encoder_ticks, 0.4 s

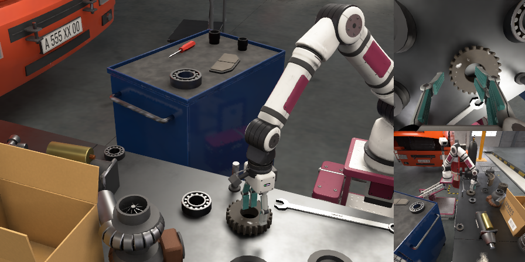R joints 51 38 19 101 -17 44 -159, 706 -320 66, 0 0 -100, -70 -72 0, 66. Torso joints 386. Camera 1701 -76 924, -79 -34 -51, -39 92 0
2632,2484,2268,3197,1849,2547,240,66,386

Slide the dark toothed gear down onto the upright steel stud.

2621,2515,2254,3210,1831,2497,257,66,386
